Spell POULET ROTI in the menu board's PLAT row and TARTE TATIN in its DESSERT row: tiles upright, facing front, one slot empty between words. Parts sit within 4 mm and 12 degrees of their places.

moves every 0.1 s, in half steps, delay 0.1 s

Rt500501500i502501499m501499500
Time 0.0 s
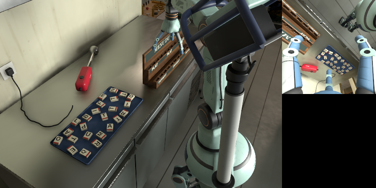C541 R535654519499600500471500404142t500418647i571541647m429541647e564593437

Rt500503500i514508492m505497501
Rt500521506i518511488m520488506
Rt500526506i518511487m520488505
Rt500524505i515509487m520488504
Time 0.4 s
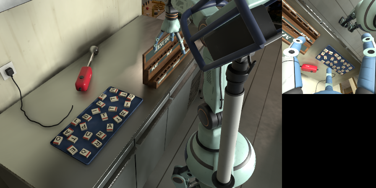C541 R535654519499600500471500404137t500435651i586550637m444532651e564593437

Rt500515501i511506489m517491501
Rt500509500i507504493m513493500
Rt500507499m510494498
Rt500507499m508495498
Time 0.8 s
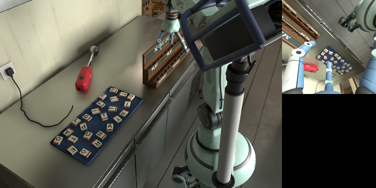C541 R535654519499600500471500404121t500452653i597556627m461522652e564593437

Rt500507498m507496497
Rt500507498m507496497
Rt500507497m506497497
Rt500507497
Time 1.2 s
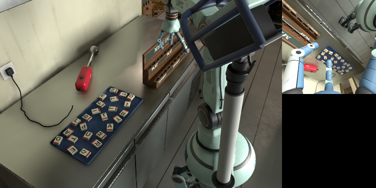C541 R535654519499600500471500404108t500461650i598557627m470517648e564593437

Rt500507497
Rm501499499 B503503500
B510510500
B518518500
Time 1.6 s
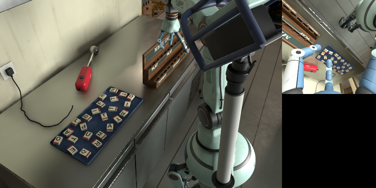C541 R534654519499600500471500404102t500468647i598557627m472516647e562593436

B523523499
B523523499
B518518500
B509509500
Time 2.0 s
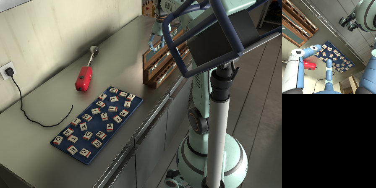C541 R521654512500600501470500404102t500468647i598557627m472516647e550593430

hold
hold
hold
hold
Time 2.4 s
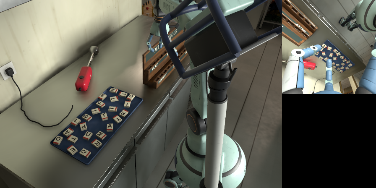C541 R522654512499600500470500404102t500468647i598557627m472516647e550593430

hold
hold
hold
R489502493500496500500
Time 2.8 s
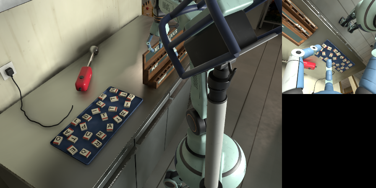C541 R521654512499600500470500404102t500468647i598557627m472516647e550593430

R475506486498494500500
R455520473496496499500
R435540462496498499500
R415558451495498497500
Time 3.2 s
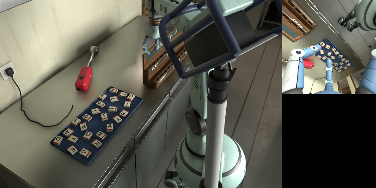C541 R512658506500600498473499404102t500468647i598557627m472516647e549593430

R402568444493500494500
R397576440493502494500
R397578438493504494500
R396580438497508495500
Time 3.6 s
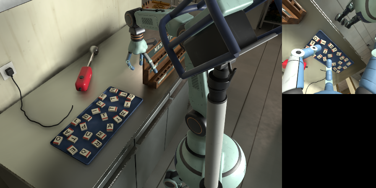C541 R491674494506600494472496404102t500468647i598557627m472516647e543595434

R396580438500512498500
R396578438502516499500
R396578438504520499500
R396578438506524501500
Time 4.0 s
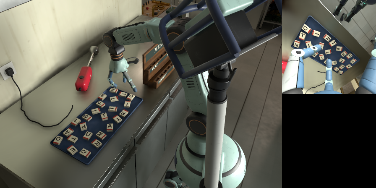C541 R468691481508600495461499408102t500468647i598557627m472516647e531599439

R392578435507526506500
R392576435506526508500
R392576435506526508500
R394578438506526510500
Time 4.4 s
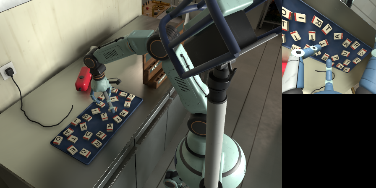C541 R445707467505600499445502417102t500468647i598557627m472516647e515608439

R396578438504524511500
R412570448502514509500
R428562458
R454546477
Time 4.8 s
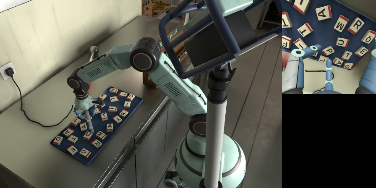C541 R426722455501600501436501423102t500468647i598557627m472516647e500619437

R476530488498500501500
R491514496
R498506500
hold
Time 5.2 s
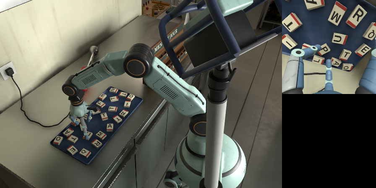C541 R423727454500600500436500423102t500468647i598557627m472516647e496622437

hold
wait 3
R498506500500498500500
R498512500
R497522497
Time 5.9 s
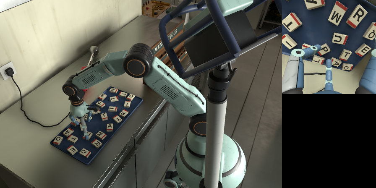C541 R423728454500600500437500423102t500468647i598557627m472516647e496623437

R497530497
R499536498502498500500
R500534500
R500526500
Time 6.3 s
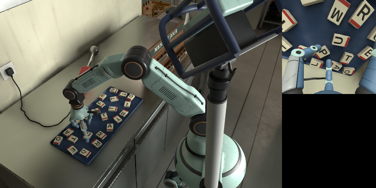C541 R422734453500600501437500422102t500468647i598557627m472516647e493626437

R500516500
R500508498
hold
R500500500
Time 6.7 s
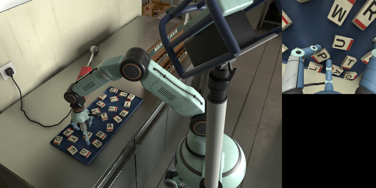C541 R422737453500600501437500422102t500468647i598557627m472516647e493627437

hold
Rt500508500m507496500
hold
Rm506497500
hold
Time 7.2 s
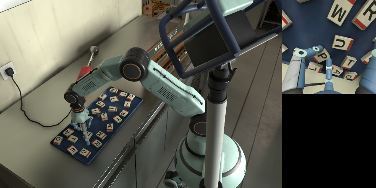C541 R422737453500600501437500422094t500474647i598557627m477513647e493627437

Rt500504498m504498499
Rt500506497m505496499
Rt500507496m506495499
Rt500506496m506493498
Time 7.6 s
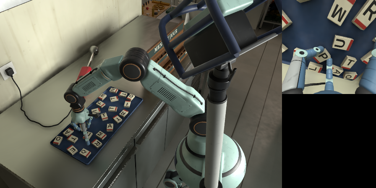C541 R422737453500600501437500422092t500476646i598557627m478514647e493627437

Rt500505497m506491497
Rt500504499m507489496
hold
hold
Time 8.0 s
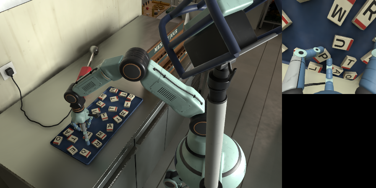C541 R422737453500600501437500422092t500475646i598557627m478513647e493627437

R503490503500502502500
R508478510498504501500
R521466525489516502500
R533458543477528503500
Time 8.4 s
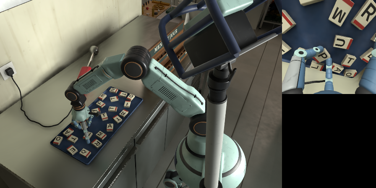C541 R424733456499600497433497426093t500475646i598557627m478512647e496624439

R549452561468540503500
R564450577464548504500
R572452585464550506500
R576456586463552508500
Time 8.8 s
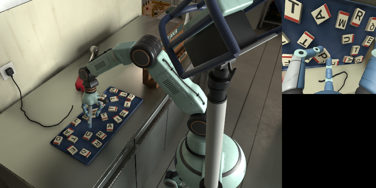C541 R437722470490596474413479455093t500475646i598557627m478512647e507617450

R575462582462552512500
R575464582464554514500
R577466580463554516500
R578468576465554518500
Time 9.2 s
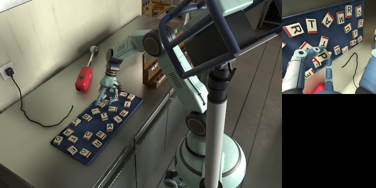C541 R453714487466584457407462500093t500475646i598557627m478512647e520612460

R577472574466556523500
R577474574467558525500
R579474572471558526500
R580474570473558528500
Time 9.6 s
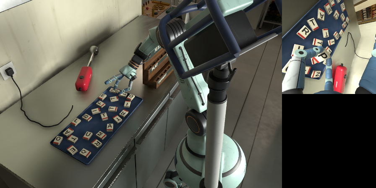C541 R469707504434564461426452547093t500475646i598557627m478512647e533610467

R578476568476560531500
R582476571479562534500
R582476569484560533500
R582478571488562534500
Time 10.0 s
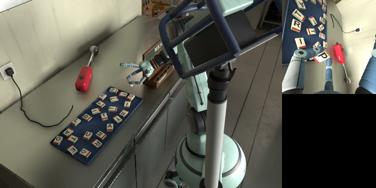C541 R486701520409540488467449579093t500475646i598557627m478512647e544609472

R583478573492562533500
R585478574496562532500
R585480576503560530500
R577482574508558527500
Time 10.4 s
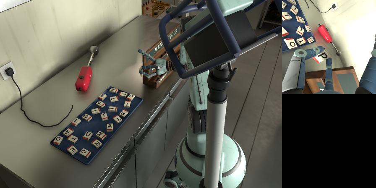C541 R504696537406517530518449584093t500475646i598557627m478512647e553610476

R564488569509554525500
R547494554510544519500
R524502537507528512500
R509506523504516507500
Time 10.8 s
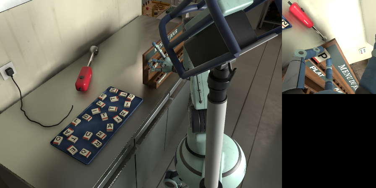C541 R516693550419502559550449570093t500475646i598557627m478512647e555613480

R501506513
hold
R498500501
hold
hold
